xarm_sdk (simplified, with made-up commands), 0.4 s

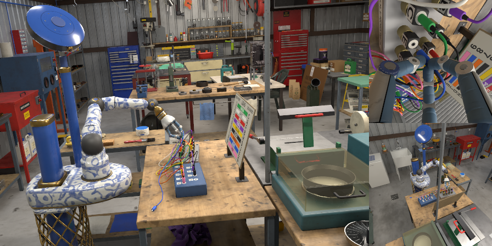R 514 303 1049, 62 -21 -76, 73 -21 65, 5, tips 0 -17 147, 7 0 142, -7 0 142. Base. Camera 471 -1662 1685, 3 96 -27, 100 -6 -7
arm.set_servo_cartesian([514.3, 302.6, 1048.7, 139.2, 1.4, 72.7])
arm.set_gripper_position(30)
arm.move_thumb(0.0, -17.3, 146.6)
arm.move_index(7.1, -0.1, 141.7)
arm.move_middle(-7.3, -0.2, 142.0)
base.move(0.0, 0.0, 0.0)

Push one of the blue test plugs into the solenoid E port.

arm.set_servo_cartesian([513.7, 301.8, 1043.1, 138.5, 0.0, 73.2])
arm.set_gripper_position(39)
arm.move_thumb(0.0, -16.5, 146.3)
arm.move_index(-9.5, -3.8, 131.2)
arm.move_middle(8.0, -2.6, 132.9)
